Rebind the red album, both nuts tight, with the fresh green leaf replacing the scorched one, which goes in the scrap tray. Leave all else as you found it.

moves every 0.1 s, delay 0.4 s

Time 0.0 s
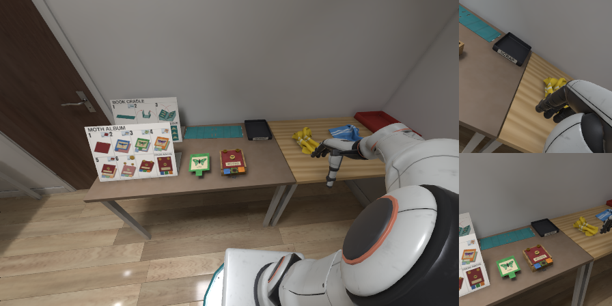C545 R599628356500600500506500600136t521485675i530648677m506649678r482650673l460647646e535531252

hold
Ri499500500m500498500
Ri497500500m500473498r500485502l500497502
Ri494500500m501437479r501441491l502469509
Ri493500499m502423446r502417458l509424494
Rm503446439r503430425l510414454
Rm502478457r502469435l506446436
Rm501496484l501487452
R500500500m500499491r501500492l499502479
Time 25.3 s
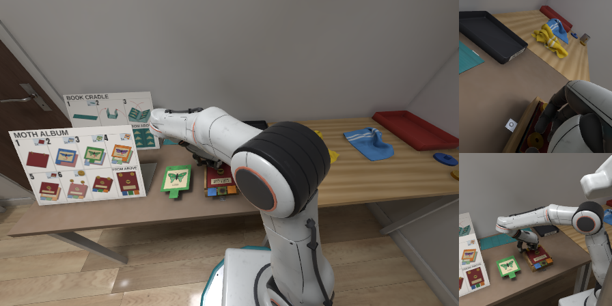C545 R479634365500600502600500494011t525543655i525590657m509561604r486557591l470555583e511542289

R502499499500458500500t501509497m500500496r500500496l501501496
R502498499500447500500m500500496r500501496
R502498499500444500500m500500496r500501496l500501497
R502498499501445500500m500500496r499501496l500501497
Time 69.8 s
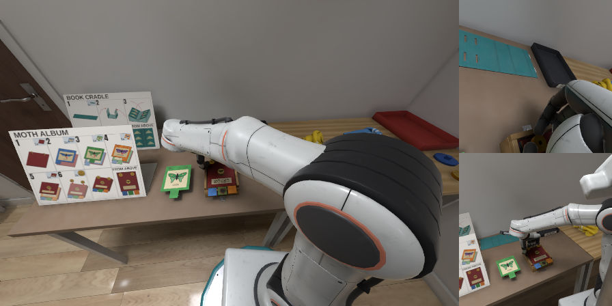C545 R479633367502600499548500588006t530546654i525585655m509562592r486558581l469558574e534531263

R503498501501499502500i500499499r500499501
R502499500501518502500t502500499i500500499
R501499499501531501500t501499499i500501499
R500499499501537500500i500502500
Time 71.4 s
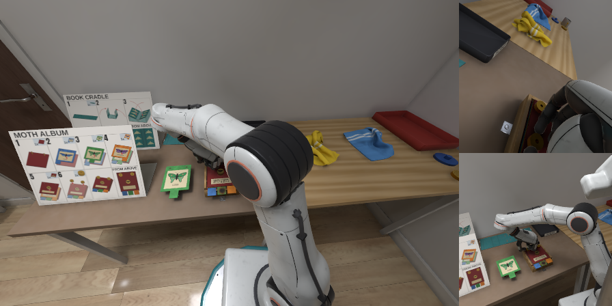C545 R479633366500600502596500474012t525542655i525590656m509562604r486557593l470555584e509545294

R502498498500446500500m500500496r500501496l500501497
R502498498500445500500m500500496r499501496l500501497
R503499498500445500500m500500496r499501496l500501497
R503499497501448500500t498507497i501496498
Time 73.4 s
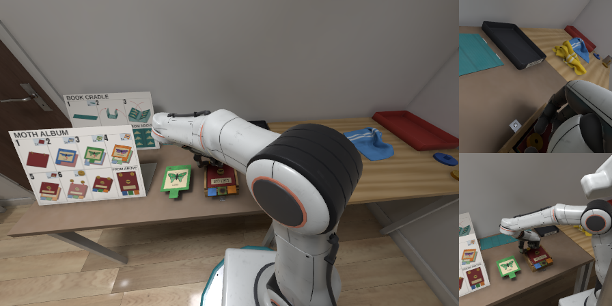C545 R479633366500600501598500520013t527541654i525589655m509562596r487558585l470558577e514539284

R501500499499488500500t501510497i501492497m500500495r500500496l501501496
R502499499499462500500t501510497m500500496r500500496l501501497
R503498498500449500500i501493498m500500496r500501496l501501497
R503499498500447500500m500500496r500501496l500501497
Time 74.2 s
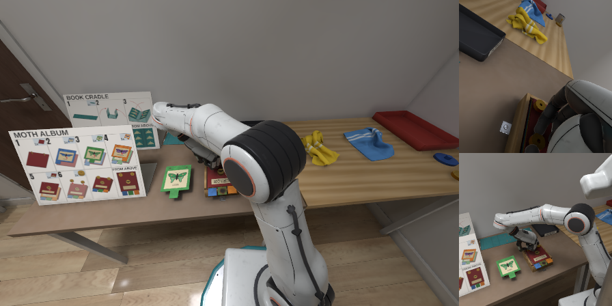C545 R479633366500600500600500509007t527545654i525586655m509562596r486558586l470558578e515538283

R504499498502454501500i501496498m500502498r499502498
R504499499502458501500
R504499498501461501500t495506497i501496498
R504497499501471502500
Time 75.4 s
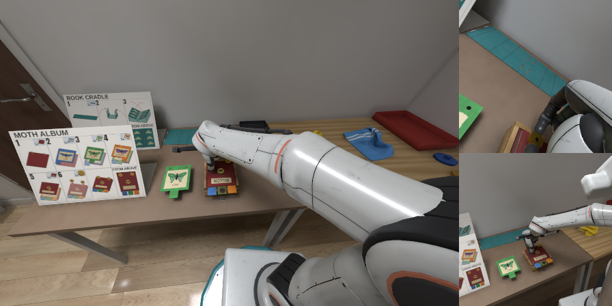C545 R480631366501600500496500600008t528546654i525587656m509564589r486561580l469560572e541531254

Rt499509497i502492496
R500502500
R501506500t499508497i501492497
R501506500t499504499i500496499
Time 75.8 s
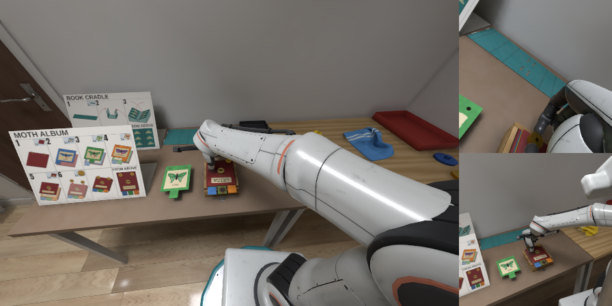C545 R480631366500600501496499600008t528546654i525587656m509564589r486561580l469560572e542531253

Rt499500500i499500500
Rt499499500i500501500
Rt499498499i500502499
Rt500498499i500502499
Rt500497500i500503500
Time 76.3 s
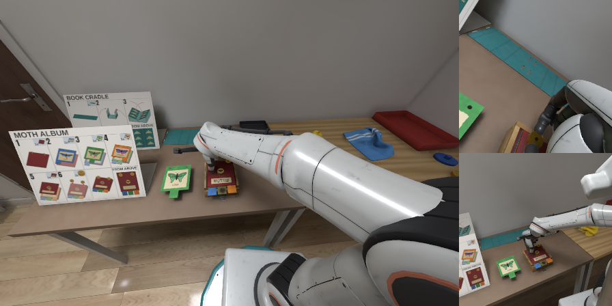C545 R480633367500600501496499600008t529546655i525587656m509564589r486561580l469560572e541531254

R501499499t500497500
Rt499498500m500499505r500498503l500499502
Rt497499500m500498510r501495505l501497507
Rt497503500i500499500m500498515r501497514l501496512
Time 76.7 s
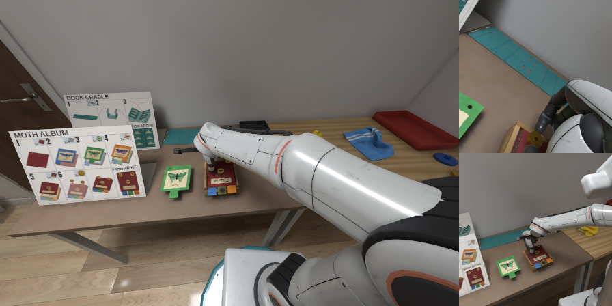C545 R480633367500600501496499600013t528543654i525590656m509564589r486561580l469560572e541531254

Rt497506500i500496500r500499511
hold
Ri500496500
Rt500500499i500498499
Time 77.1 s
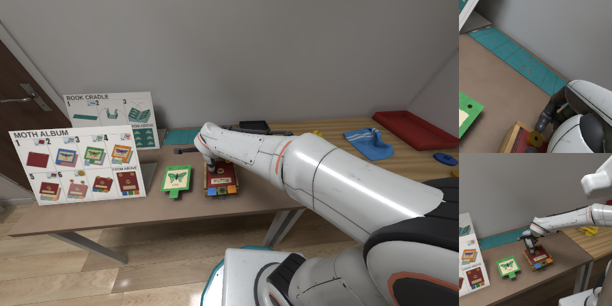C545 R480633366500600501495499600014t526541654i525592656m509561599r487556587l469556579e541531254

Rt501504498i501495497m500500497r500501497l501501497
Rt501508496i502491495m500500495r500500496l501501496
R500500499499510500500r500500496
R500499499499524500500t501509497i502491497m500500495r500500496l501501496
R500499499500533500500i501491497m500500496r500500496
R500499499501540500500m500500496r500501496l501501497
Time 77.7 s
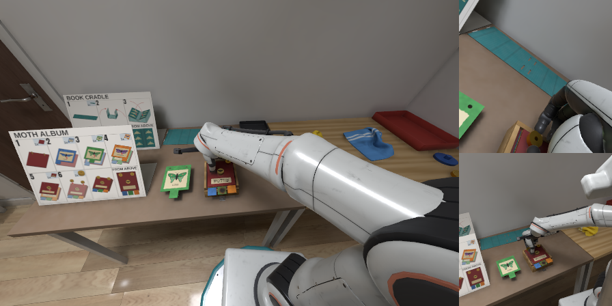C545 R480633366500600501496499600008t525545654i525588656m509561603r486557592l470556583e541531254

R500499499500545500500t502510497m500500496r500501496l500501497
R500500499499549499500m500500496r500501496l500500497
R500500499499547499500t501508497i501493497l500500498
R500500500499530499500t500503499i500498499m500500501r500500501l500500501
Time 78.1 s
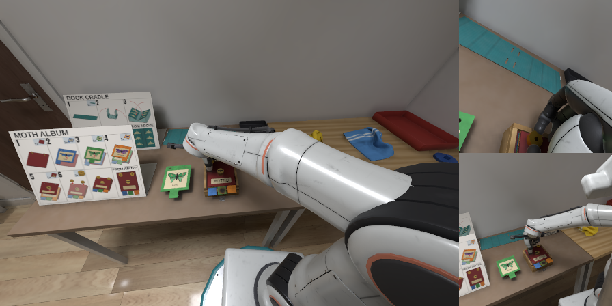C545 R480633366499600500533500595007t524546654i525587656m509561597r486557586l470557578e535531261

R501500500t500500499i500501500m500500503
Rt501499500i500501500r500500502l501500502
Rt501499500i500502500r500500501
Rt501498500i500503500
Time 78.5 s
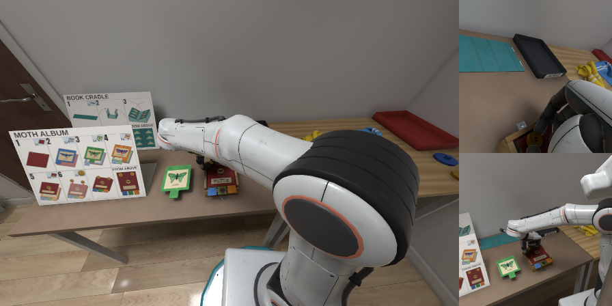C545 R480633365500600501585500553007t524546654i525587656m509561593r486558582l470558575e522534274

Rt500498500
Rt500498500
hold
Ri499501500m500500502r500500501l500499501
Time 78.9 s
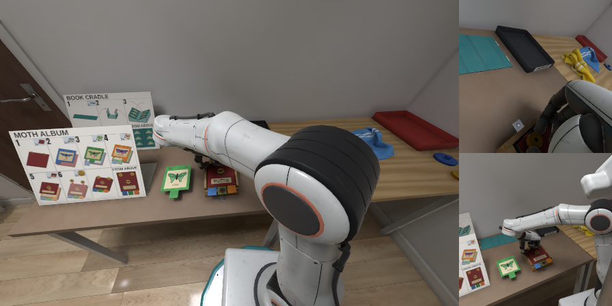C545 R480633366500600500587500550011t524543654i525589656m509561596r487558585l470558577e522534275

Rm500500505r499499503l500498503
Rm500500507l500498504
Ri500501500m500500506r500500503l501498504
Rt501500500m500501504r500500503l500500502
Rm500501503r500500503l500500503
Rr500500503
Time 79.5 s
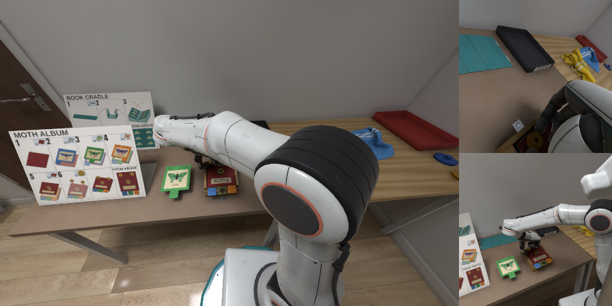C545 R480633366500600500587500550014t524541654i524592656m509561599r486557587l470556579e522534275

Rr500500503
Rl501500501
R502499499
hold
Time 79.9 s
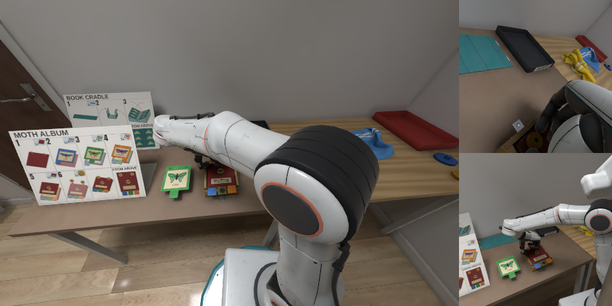C545 R480633366500600500587500550015t524541654i524593656m509562605r486557591l469555583e522534275

hold
hold
R500500500500519500500t500501500i500499500
R500500500500537501500t500503499i500497499m500500498r500500499l500500498
R499501500500543501500t500501500i500499500m499500500r499500500l500501500
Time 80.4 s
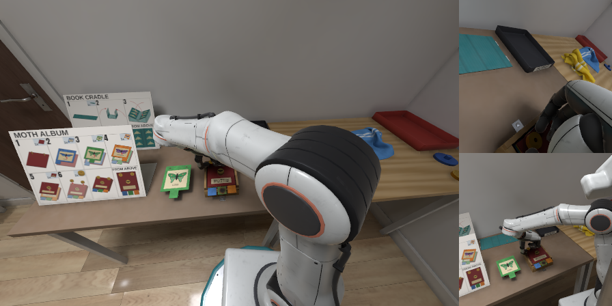C545 R480633365500600500587500550015t524541654i524593656m509562605r486557593l470555585e522534275

R500500500499543500500t500503499i500497499m500500498r500501498l500500498
R500501500499543500500t501507498i501495498m500500495r500500496l501501496
R500501500499540500500r500500496
R501500500499526500500t502508498i501494498m500500495r500500496l501501496
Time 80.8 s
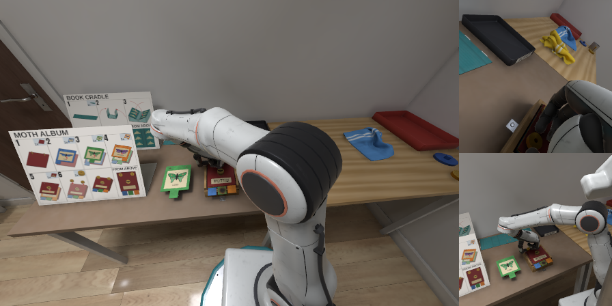C545 R479633365500600501600500508013t524542654i525591656m509562604r486557593l470556584e514539284

R502500501499507501500t502508497m500500496r500500496l501501497
R504500500500480501500m500500496r500501496l500501497
R504499500500458500500t502510497i501493498m500500496r500501496l500501497
R504498499500448500500m500500496r500501496l500501497
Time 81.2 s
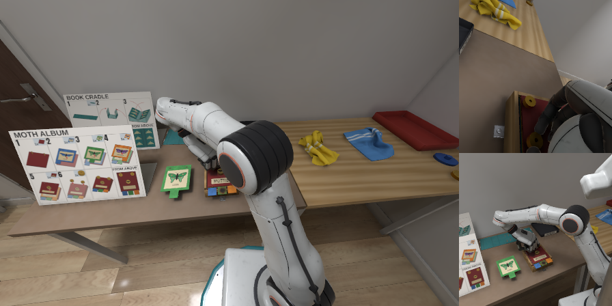C545 R479633365501600500590499456009t524544654i525587654m509562599r486557588l470557580e509546296

R504498500501446500500m500500496r500501496l500501497
R503498500501447500500m500501496r499501497l500501497
R503499500501446499500r499502498
R503499500501448500500t500510497m500502498
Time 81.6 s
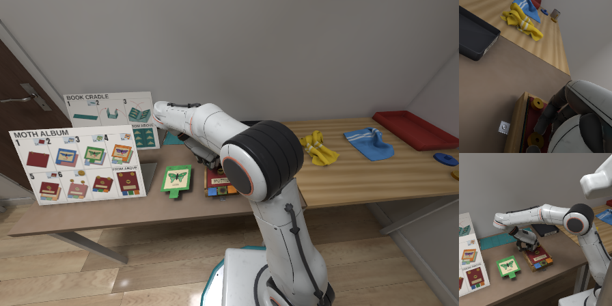C545 R479633366500600499600500505008t525545654i525586655m509562594r486558583l470558575e513540286

R503498500501449501500r500502499
R503498500501454501500
R502499500502460501500
R502499500502465501500
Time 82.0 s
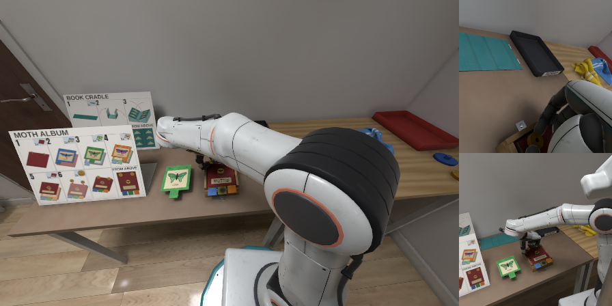C545 R480633366501600499566500575008t525545654i525586655m509563589r486560580l469559573e528532269

R502497500501476501500
R502496500501489501500
R502494499501495501500
R502493499501497501500
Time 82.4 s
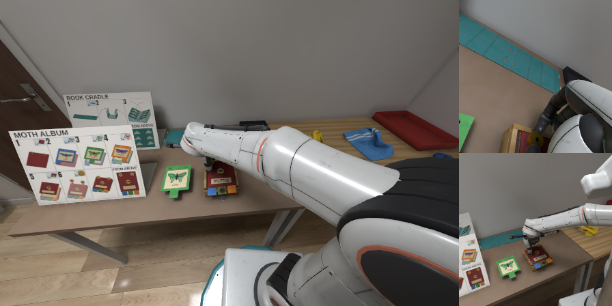C545 R480633366501600499508501600008t525546654i525587655m509564589r486561580l469559572e539531257

R502495500501498501500
R501498500
hold
hold
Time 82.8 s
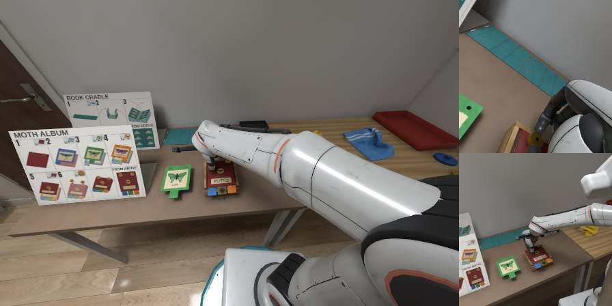C545 R480631366501600500496500600008t524546654i525587655m509564589r486561580l469559572e541531254

R506493501500502500500
R515488504500505500500
R528490508500511501500
R540496512500515500500
R546499514500517500500
